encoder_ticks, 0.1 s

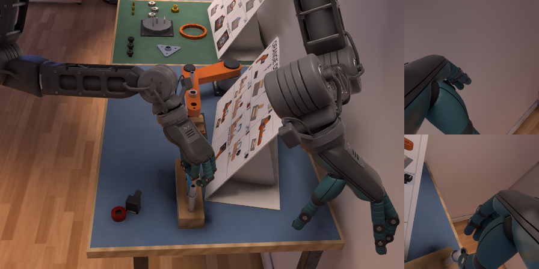R joints 13 25 -75 117 -3 -66 40, 271 67 917, -1 1 -100, 75 66 0, 28, tips 15 25 124, 23 69 125, 6 68 125, -10 40 66. L joints 29 19 -28 105 -9 -109 92, 586 240 1116, 26 -9 -96, -37 -93 -1, 96, tips 15 12 123, 21 -106 124, 4 -106 125, -13 -107 122. Torso joints 530. Camera 957 -28 1628, -75 11 -65, 9 99 7
2201,2328,1193,3375,2013,1295,2508,28,15,25,124,23,69,125,6,68,125,-10,40,66,2383,2267,1726,3238,1945,808,3089,96,15,12,123,21,-106,124,4,-106,125,-13,-107,122,530

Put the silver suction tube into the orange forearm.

2201,2323,1199,3361,2006,1300,2514,31,15,23,125,23,70,125,6,70,125,-10,40,66,2384,2267,1726,3238,1944,808,3089,96,15,12,123,21,-106,124,4,-106,125,-13,-107,122,530
